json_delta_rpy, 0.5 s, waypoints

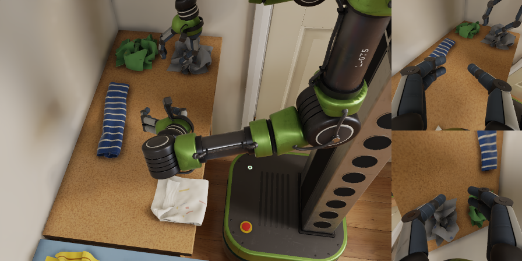R 442 -154 869, 39 22 -90, 92 0 39, 41, tips 0 -29 145, 12 28 147, -12 28 146. L 439 89 897, 53 -72 -45, -84 -53 -14, 40, tips 0 30 146, 12 -28 147, -12 -28 147. Base. Camera 232 682 1697, 10 -56 -82, -99 -14 -3

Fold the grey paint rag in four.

{"right": {"position": {"x": -17.2, "y": -27.1, "z": -1.4}, "rotation": {"roll": -4.3, "pitch": 1.1, "yaw": -2.2}, "thumb": {"thumb_x": 0.0, "thumb_y": 0.0, "thumb_z": 0.2}, "index": {"index_x": 0.0, "index_y": 0.8, "index_z": -0.3}, "middle": {"middle_x": 0.0, "middle_y": 1.0, "middle_z": -0.2}}, "left": {"position": {"x": -18.5, "y": -1.5, "z": 3.6}, "rotation": {"roll": -7.4, "pitch": 2.3, "yaw": 3.3}, "thumb": {"thumb_x": 0.0, "thumb_y": 0.9, "thumb_z": -0.4}, "index": {"index_x": 0.0, "index_y": -0.6, "index_z": 0.2}, "middle": {"middle_x": 0.0, "middle_y": -0.9, "middle_z": -0.2}}, "base": {"forward": -0.4, "left": 0.6, "turn_left": 0.0}}
